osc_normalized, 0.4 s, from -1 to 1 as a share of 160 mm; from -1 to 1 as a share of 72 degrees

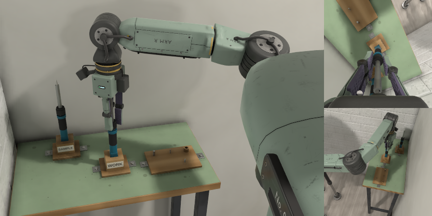R 604 408 159, 1 0 -100, -95 31 0, 23. Base. Camera -206 294 692, 85 -2 -52, -1 -100 2

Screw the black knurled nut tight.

[0.001, 0.002, -0.001, 0.001, 0.002, -0.662, 0.67, 0.000, 0.000, 0.000]
